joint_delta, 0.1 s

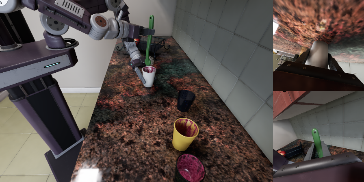R joints -59 63 58 127 29 44, 346 502 316, 12 97 -20, 99 -12 0, 24. L joints 77 71 95 82 56 -163, 357 511 42, 80 -16 -58, 20 98 0, 69. Torso joints 812. Camera 763 -13 478, -55 56 -62, 72 70 -1

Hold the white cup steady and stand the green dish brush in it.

R503516522558536436476 L500500500500500500494
